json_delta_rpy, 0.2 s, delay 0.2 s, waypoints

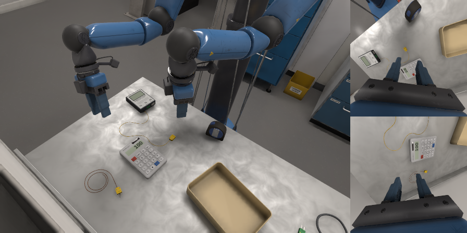R 595 -354 158, 28 32 -91, 24 89 38, 40. L 525 -115 207, -11 2 -99, 87 49 -8, 40. Base. Camera 977 -9 688, -64 -17 -75, -33 94 7

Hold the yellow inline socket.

{"right": {"position": {"x": 43.1, "y": 33.4, "z": 15.9}, "rotation": {"roll": 10.6, "pitch": 8.2, "yaw": -22.2}}, "left": {"position": {"x": 0.5, "y": -14.5, "z": -0.5}, "rotation": {"roll": -4.0, "pitch": 1.6, "yaw": -31.3}}, "base": {"forward": 0.2, "left": -0.2, "turn_left": 0.0}}
